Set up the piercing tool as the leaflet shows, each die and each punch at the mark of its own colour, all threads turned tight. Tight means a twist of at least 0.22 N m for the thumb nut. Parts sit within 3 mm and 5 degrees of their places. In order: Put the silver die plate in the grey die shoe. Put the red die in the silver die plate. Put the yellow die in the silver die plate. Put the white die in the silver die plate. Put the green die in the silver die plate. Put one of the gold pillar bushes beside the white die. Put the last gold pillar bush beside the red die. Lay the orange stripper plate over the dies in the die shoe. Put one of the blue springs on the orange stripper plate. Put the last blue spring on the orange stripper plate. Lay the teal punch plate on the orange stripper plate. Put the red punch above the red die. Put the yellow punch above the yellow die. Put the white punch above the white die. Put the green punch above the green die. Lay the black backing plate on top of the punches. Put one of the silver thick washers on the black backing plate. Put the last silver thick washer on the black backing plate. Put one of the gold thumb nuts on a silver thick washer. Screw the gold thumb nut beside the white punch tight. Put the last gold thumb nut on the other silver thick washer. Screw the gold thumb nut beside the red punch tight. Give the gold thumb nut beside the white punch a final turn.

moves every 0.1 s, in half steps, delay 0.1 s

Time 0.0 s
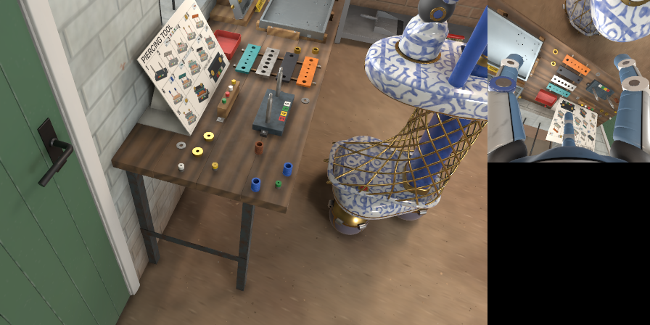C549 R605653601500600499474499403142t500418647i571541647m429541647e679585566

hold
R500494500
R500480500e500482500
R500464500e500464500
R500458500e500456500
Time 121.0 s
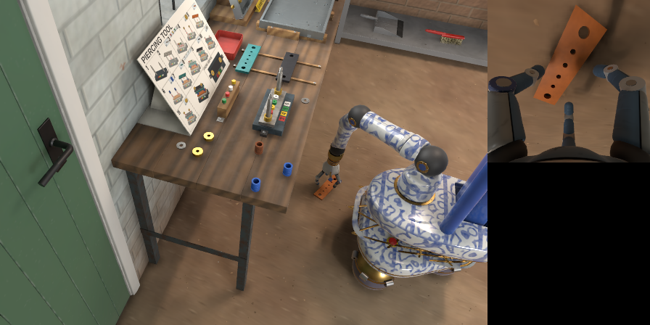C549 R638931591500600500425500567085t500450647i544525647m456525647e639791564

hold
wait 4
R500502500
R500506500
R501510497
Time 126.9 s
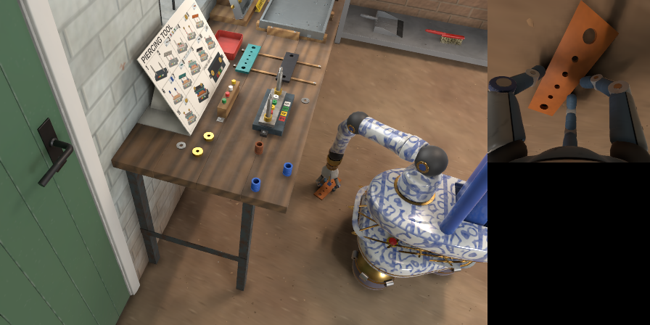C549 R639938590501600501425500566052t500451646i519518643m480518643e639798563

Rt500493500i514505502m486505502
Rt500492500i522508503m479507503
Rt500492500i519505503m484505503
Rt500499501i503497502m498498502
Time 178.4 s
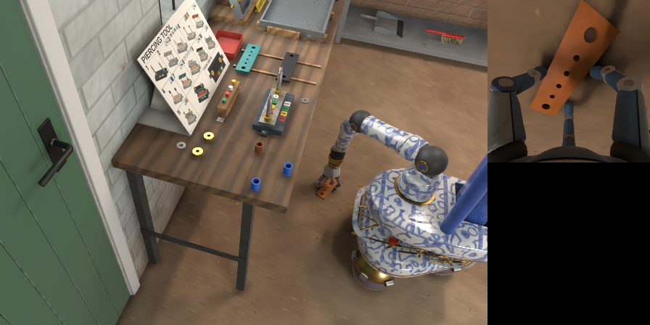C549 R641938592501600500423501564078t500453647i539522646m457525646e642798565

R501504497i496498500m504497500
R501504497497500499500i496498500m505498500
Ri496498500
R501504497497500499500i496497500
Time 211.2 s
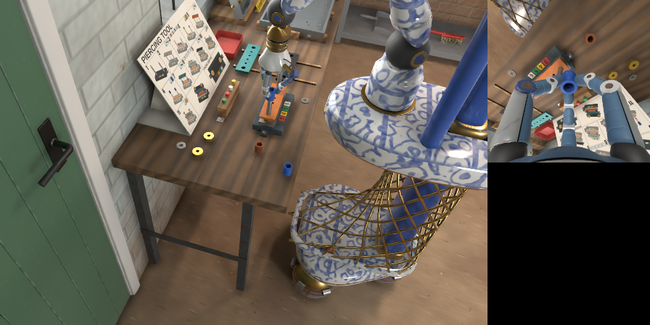C549 R536704498500600500400500497020t500482646i516509646m485509646e588580480

R505508526499498498500
R500512511
hold
hold
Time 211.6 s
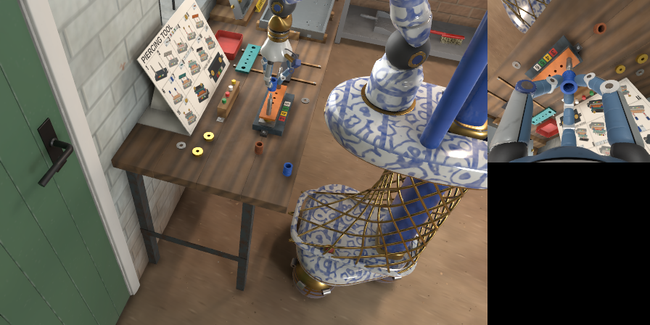C549 R537703505500600499400500495020t500482646i516509646m485509646e588580483

hold
hold
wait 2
R499512498
R499524498501500497500
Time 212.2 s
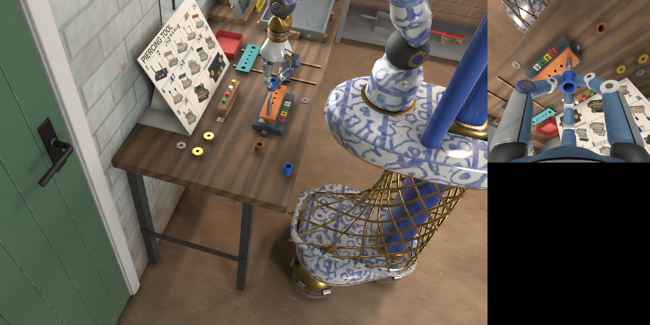C549 R537703505500600499400500496020t500482646i516509646m485509646e587580483

R498528501
R498526501500500500500t500510495i488492493m512492493
R500524500t500509496i490494495m510493495
R500524500
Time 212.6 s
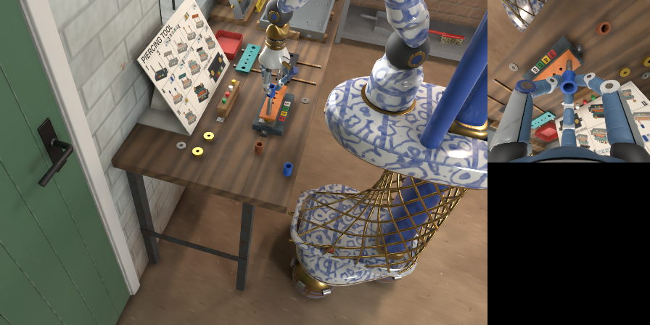C549 R537710505502600500400502496020t500482646i516509646m485509646e582583483

R500524500
R500526500
R502534499
R500544500
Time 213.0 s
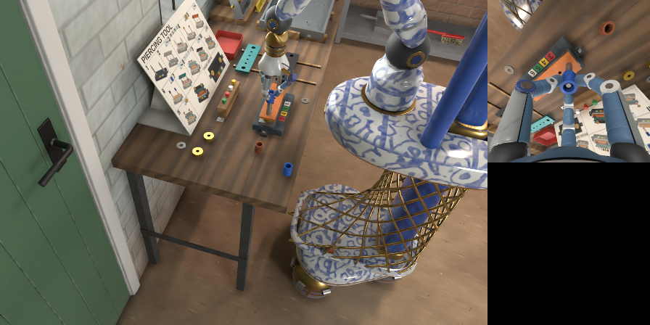C549 R537716505502600500400502496021t500482646i516510646m485509647e578585483

R498546501i489493495m511493494
R498542501t500511496i488492494m513492493
R500534500t500512495i486491493m515491492
R502526499t500513494i485491492m515490491
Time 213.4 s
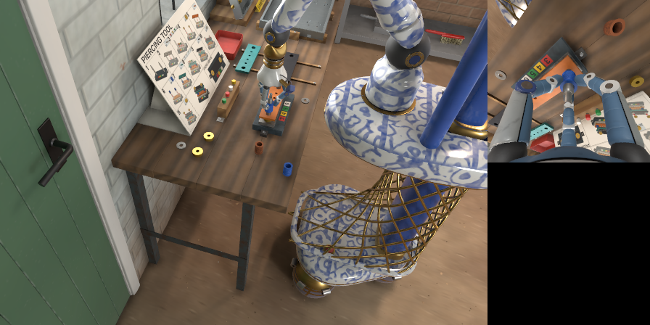C549 R537726505502600500400502496020t500482646i516509646m485509646e570590485

R500514500t500511495i488492493m513492493
Rt500509496i490494495m510493495
hold
hold
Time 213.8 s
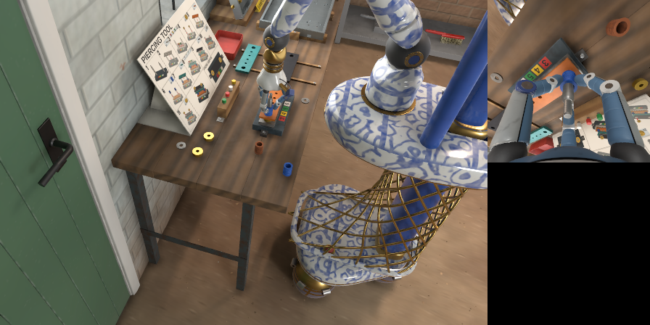C549 R537728505502600500400502495020t500481646i516509646m485509647e567593486

R500500500t500505498i495497497m506497497
R500502500t500501500i500499500m501500500
Rt500499500i501500500m499500500
Rt500498500i501501500m499500500
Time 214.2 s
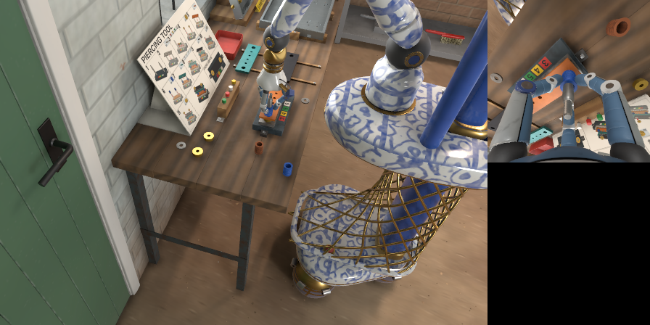C549 R537729505502600500400502496022t500481647i517510646m484509647e567593486

Rt500498500i501501500m498501500
R500496500t500497500i502501500m498501500
R502482499t500495500i505503500m494503500
R502466499i504502500
R500452500
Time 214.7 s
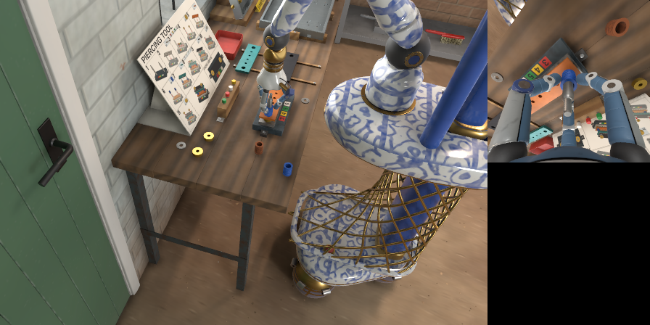C549 R537727505502600500400502495029t500476647i520511646m481511647e569592486

R501444502
R500442500
R501442497t500499499i502501500m499501499
R505444487500502500500
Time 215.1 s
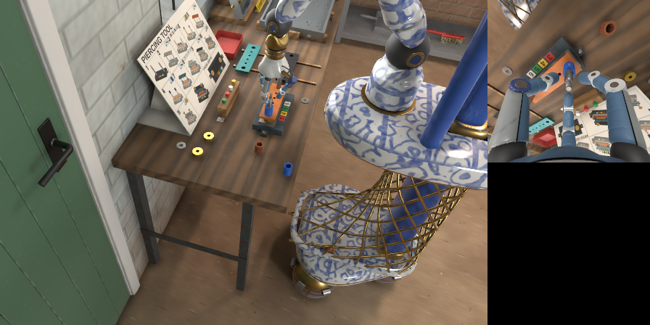C549 R537715505501600500400501496036t500474647i522513646m477513647e578585484

R509452470500506500500t500499500i501501500m499501500
R514490444500508500500e525490472
R520532422500508500500
R522550413500508500500
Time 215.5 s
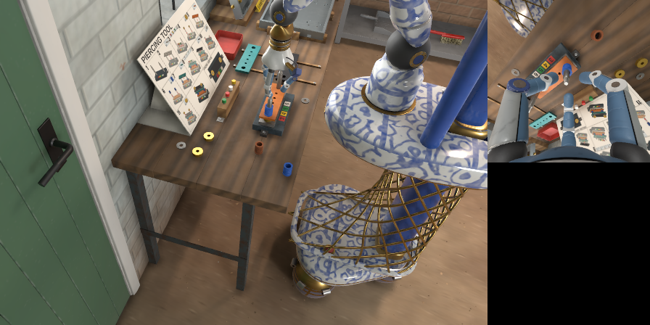C549 R539707498500600500400500499039t500473646i524514646m476514647e587581480

R525552414500508500500
R525550414500508500500
R522550413498506501500
R522550413498506501500
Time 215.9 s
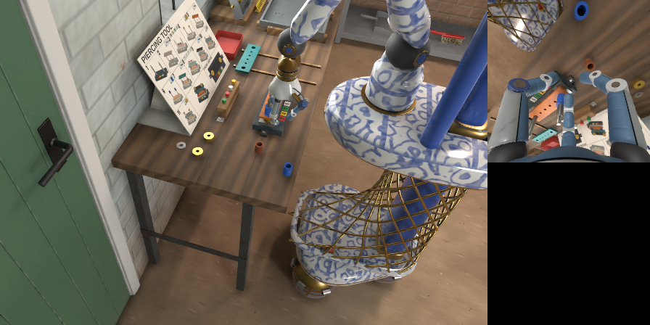C549 R544718479501600501400500506039t500473647i524514646m476514647e583584471

R524550416498508501500
R522548423498508501500
R519544436498506501500
R511538459
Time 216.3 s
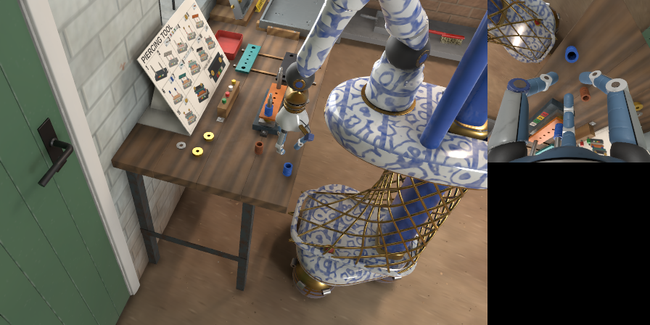C549 R548730461500600501401500511039t500473647i524514646m476514647e578590460

R505530481
R500516496
hold
R500500500
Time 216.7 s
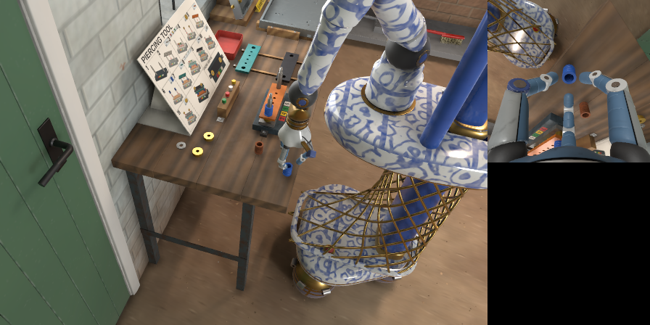C549 R550736455500600501401500512039t500473647i524514646m476514647e573595456

hold
hold
hold
hold
R500510500
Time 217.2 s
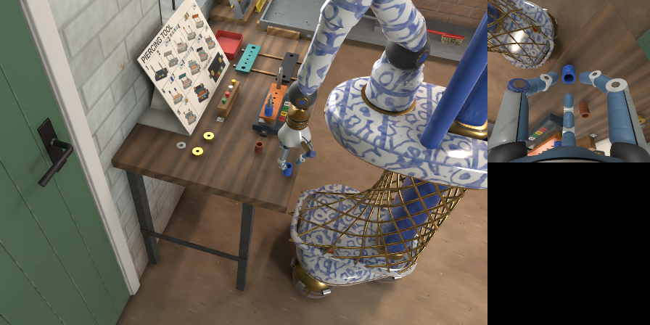C549 R550736455500600500401499512039t500473647i524514646m476514647e573595456

R500520500
R498524501
R501524502500502500500t500503500i498499500m503498500
R501522502t500505500i496498500m505497500
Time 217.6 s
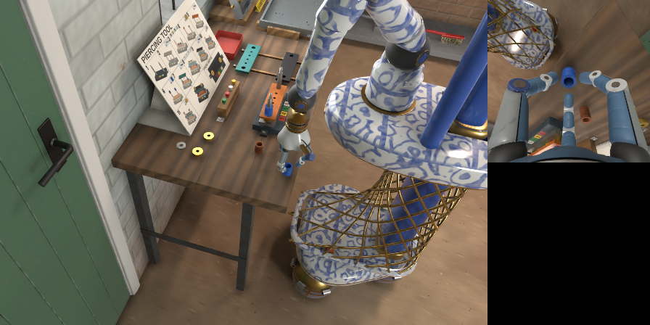C549 R550740455500600501401500512039t500473647i524514646m476514647e569598457

R500516500t500505500
R500508500t500505500i496498500m505497500
Rt500505500i496497500m505497500
Rt500505500i496497500m505497500
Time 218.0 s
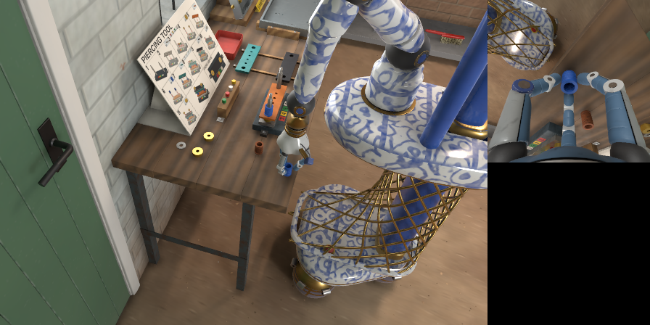C549 R550744455500600501401500513029t500478647i520512646m481511647e566601457

Rt500505500i496497500m505497500
Rt500502499i497498499m503498498
R500498500t500507497i491495496m509495495
R498482501t500511494i485491492m515491491
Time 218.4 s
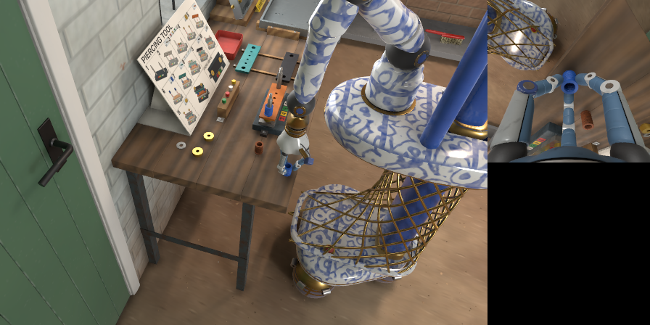C549 R550744455500600501401500513022t500482647i518510647m484509648e566601457

R499464507t500513493i483490490m516491490
R501456534m516491491
R498454564
R496454584i484491491m515492492
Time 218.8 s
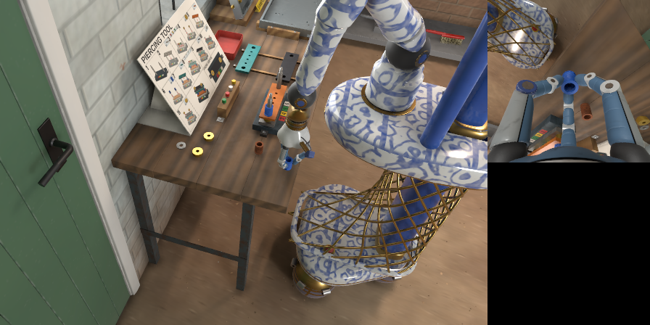C549 R550737458499600500401499513020t500483646i517510646m485508646e571595459

R496454595
R498456598
R498456598e528472547
R498456598e530476540
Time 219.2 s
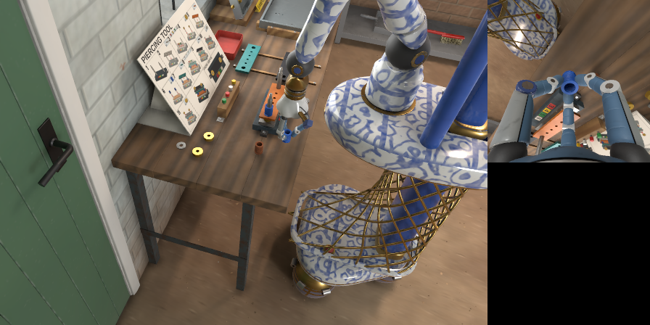C549 R549727478500600500401500513020t500483646i517510646m485508646e576587474

R496456599
R496456599
R498456598
R498456598
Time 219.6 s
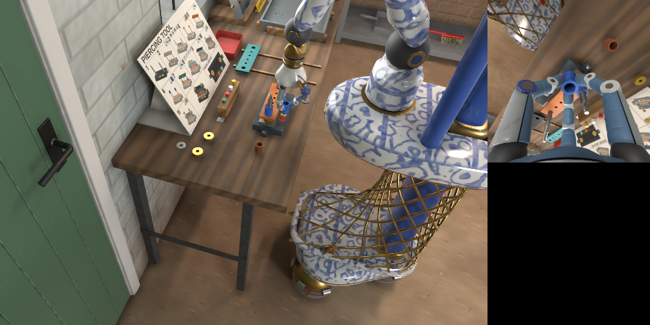C549 R549716502500600499401500513020t500483646i517510646m485508646e585581486

R496456599
R496456599t500511495i484490491m516493492
R497458597
R498460590
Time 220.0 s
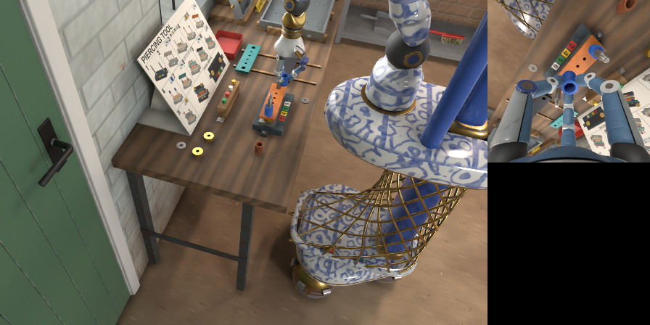C549 R548707521500600499401500513020t500483646i517510646m485508646e588580491

R498468579
R498492553
R497512529
R498512512503500501500
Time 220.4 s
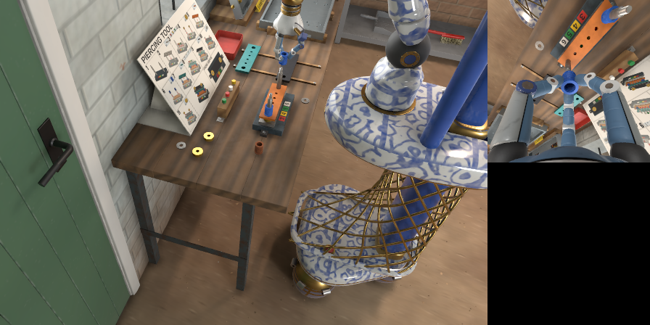C549 R548702538500600499401500513020t500483646i517510646m485508646e588581496

hold
hold
hold
R498500501
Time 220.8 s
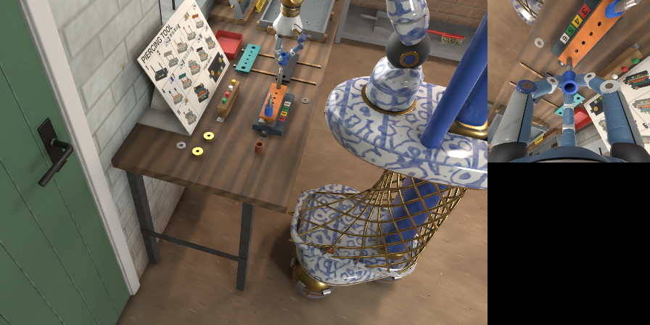C549 R548703539500600500401500513020t500483646i517510646m485508646e586582497

hold
hold
R500512500496500502500
R501524502494500500500
R501528502496500500500
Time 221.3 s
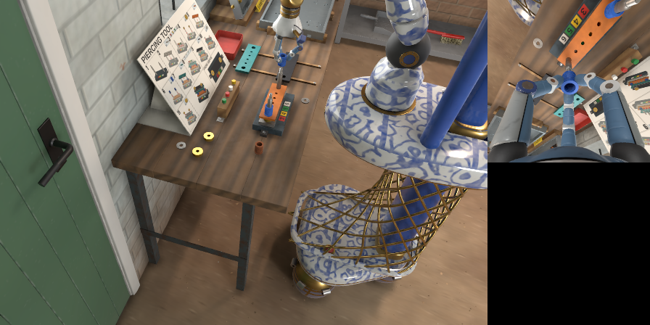C549 R548705539499600498401499513020t500483646i517510646m485508646e585582498

R500526500
R502524499
R500524500
R500526500
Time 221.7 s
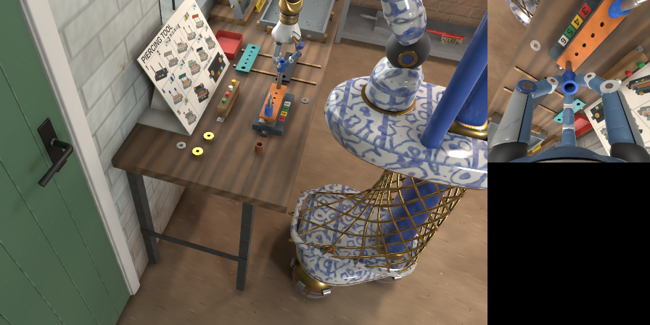C549 R548711539500600497401500513020t500483646i517510646m485508646e581585501

R500526500
R500534500
R498544501499500503500
R498546501
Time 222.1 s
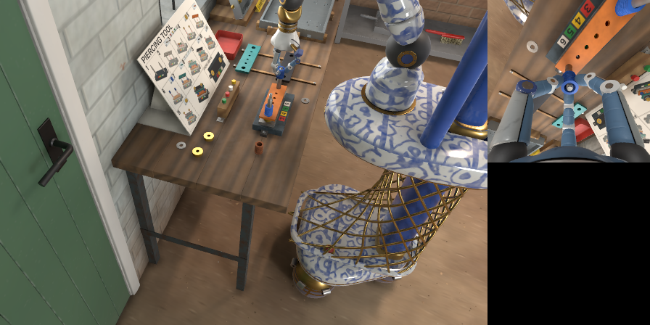C549 R548718539499600497401500513020t500483646i517510646m485508646e577588503

R500544500e472526516
R500536500500500500500i483491490m515494492e477522512
R500526500
R500514500
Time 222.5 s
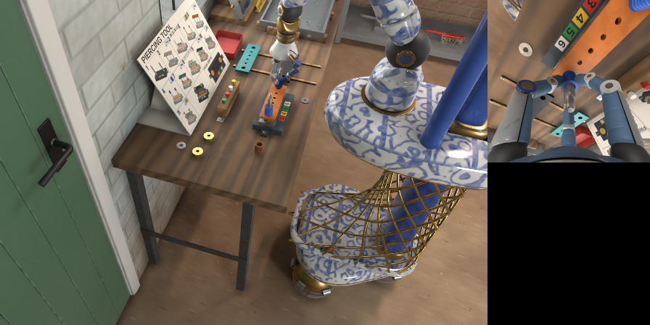C549 R548727539499600497401500513020t500483646i517509646m486508646e571593508

hold
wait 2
R500500500t500506498i491495496m508497497
R498502501t500499500i499500500m501500500
Ri501500500m499500500
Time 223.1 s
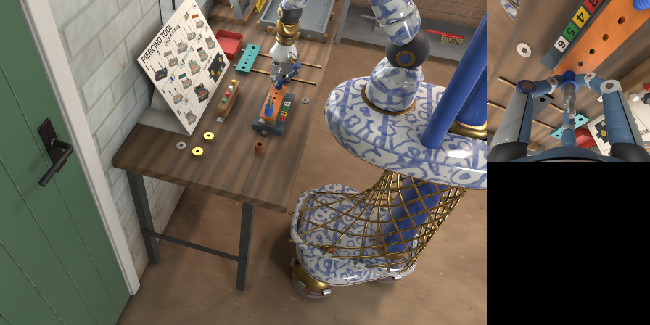C549 R548729539499600497401500513020t500482646i517509646m486508646e570594509

Rt500499500i501501500m499501500
Rt500499500i501501500m498501500
R500498500t500498500i502502500m498502500
R500482500t500494500i504503500m494504500
R502466499i503502500
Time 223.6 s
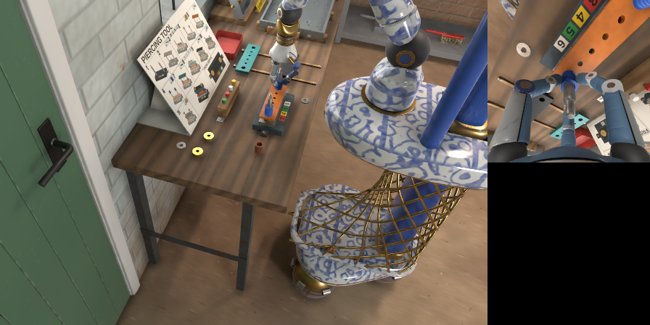C549 R548729540499600497401499513026t500479647i520511647m483509646e570594509

R502452499
R502444499
R500440500
R500442504t500498500i502502500m497501500
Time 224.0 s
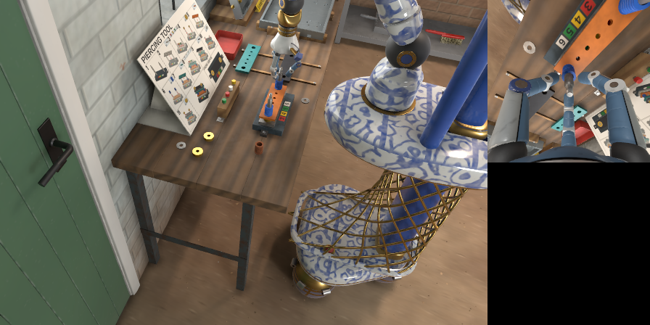C549 R548719539499600497401499513035t500474647i523513647m478513647e576589504

R493458520501502497500t500492500i507504500m493504500
R481478538501504497500t500487500i511507500m488507500
R471508560500506500500t500483500i514508500m485509500
R463532576500508500500t500483500i515509500m485509500
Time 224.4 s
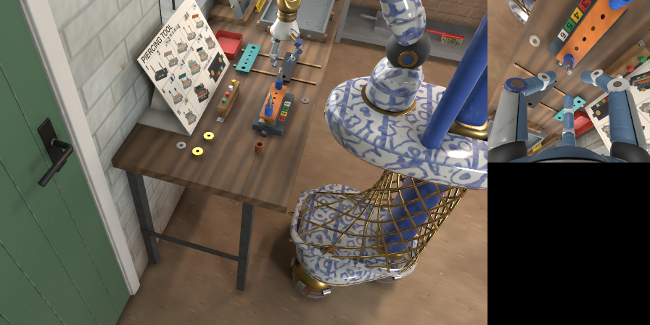C549 R546709544499600497401500515049t500467647i528516647m472516647e579586502

R460544586502508499500
R459546584503506501500
R461544583503506501500
R462544585503506501500
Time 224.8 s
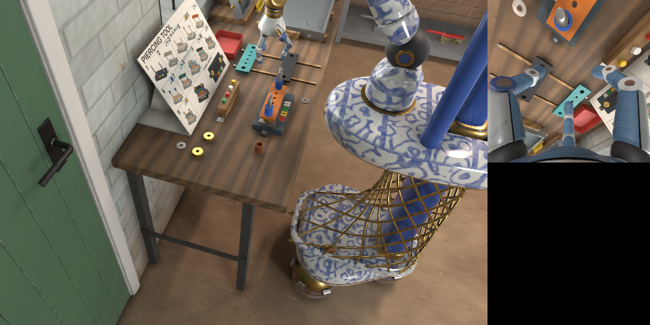C549 R538718562500600498402501520082t500450647i542524647m458524647e568598513

R460544586503508501500
R462544585503508501500
R462544585503506501500e473582550
R461544583503506503500e479586548
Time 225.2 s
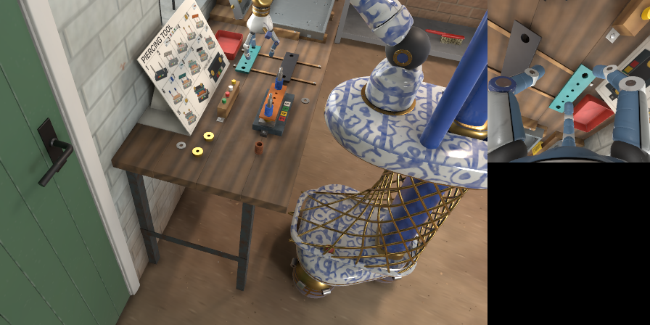C549 R529727580501600498403501525083t500450647i543525647m457525647e560614526

R464542576503506503500
R471540564503506501500
R481536543
R491532519
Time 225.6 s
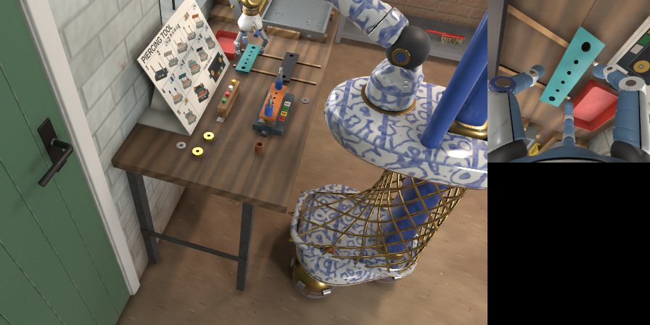C549 R522737597501600499404501529083t500450647i543525647m457525647e557634536

R498520505
hold
hold
hold
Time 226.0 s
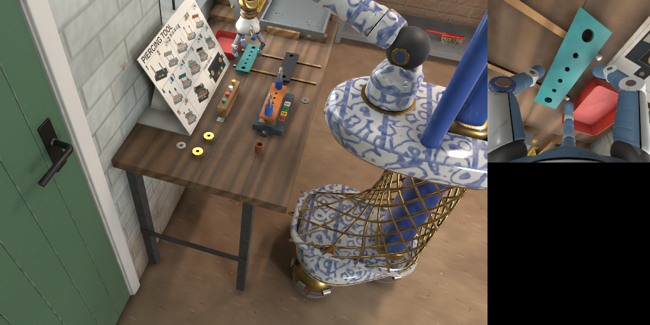C549 R521741599501600500404501530083t500450647i543525647m457525647e557639539

hold
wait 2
R500512500
R500526500t500503500i498499500m502499500
R502528499t500505500i496497500m504497500
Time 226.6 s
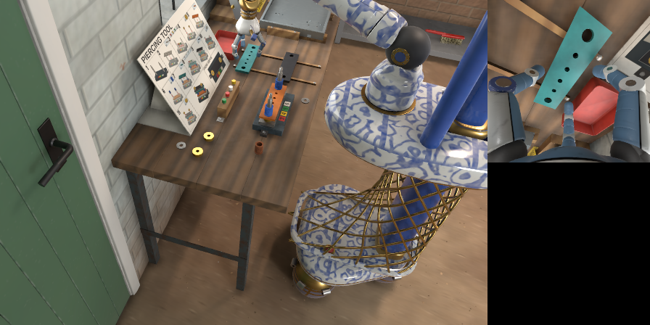C549 R520742599500600500404500529083t500450647i543525647m457525647e557639539

R502522499501500502500t500505500
R500512500t500505500i496497500m504497500
Rt500505500i496497500m500501500
R500502500t500501500i496497500m499500500
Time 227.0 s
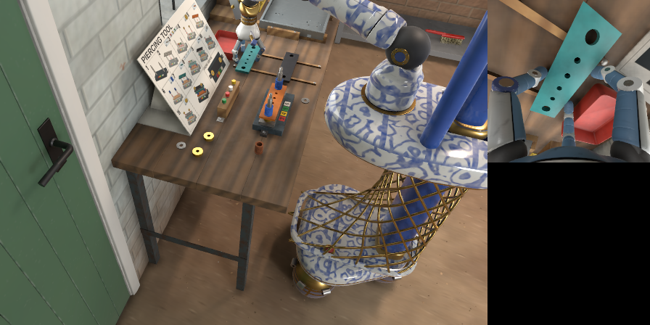C549 R521747599500600500404500529075t500455647i540523647m461523647e557642539

Ri496497500
R500502500i496497500
R500502500t500505499i495497499m505497499
R500502500t500512497i487491496m515492497
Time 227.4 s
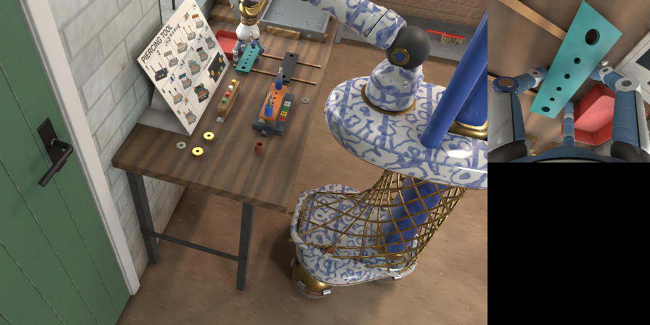C549 R521748599500600500404500530074t500455647i537522647m460523647e557642539

Rt500520496i479486493m523487494
Rt500521495i479485492m520486494
Rt500525494i483484493m515485495
Ri490483495m508485496
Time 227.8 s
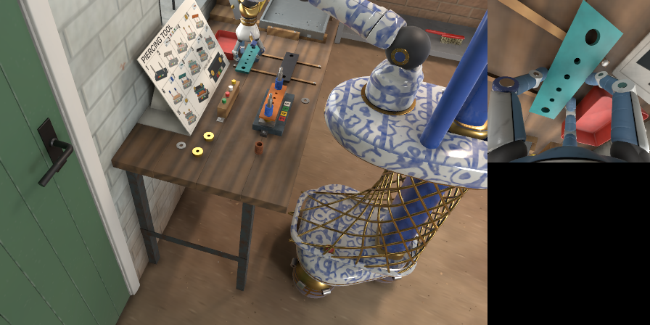C549 R521748599500600500404500530057t500456646i525521644m474521644e557643540

Rt500523494i493483495m507484496
Ri493482495m506483496
Ri494481495
Rm505482496
Rt500524494i495481496
hold
Ri496480496m504482496
hold
Ri497480496m502482497
hold
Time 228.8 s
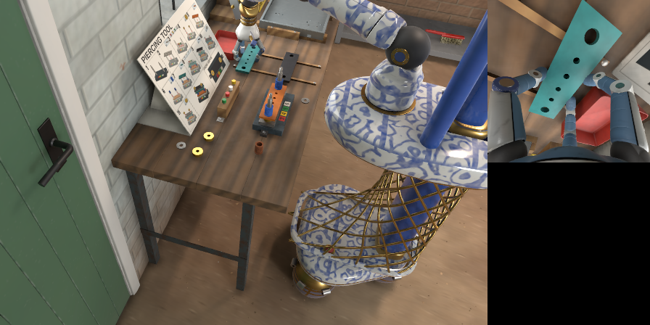C549 R521748599500600500404500530056t500455647i524519645m474519645e557643540

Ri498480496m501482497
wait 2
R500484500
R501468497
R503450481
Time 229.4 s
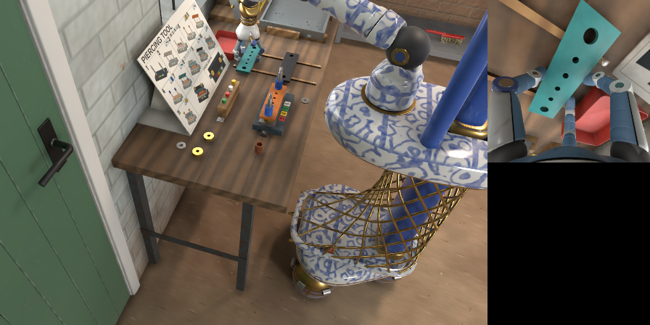C549 R521747599500600500404500530056t500454647i524518645m474518645e557642539

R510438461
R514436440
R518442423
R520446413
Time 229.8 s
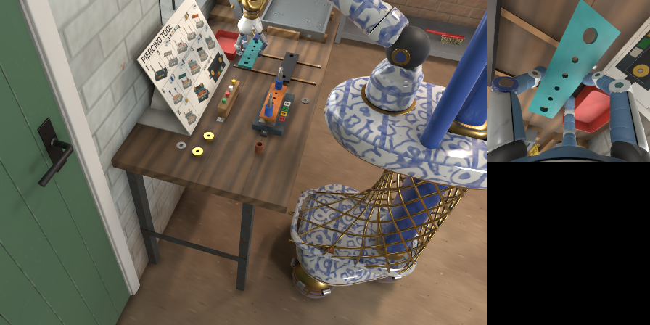C549 R522736592499600501405499530056t500454647i524518645m474517645e557627533

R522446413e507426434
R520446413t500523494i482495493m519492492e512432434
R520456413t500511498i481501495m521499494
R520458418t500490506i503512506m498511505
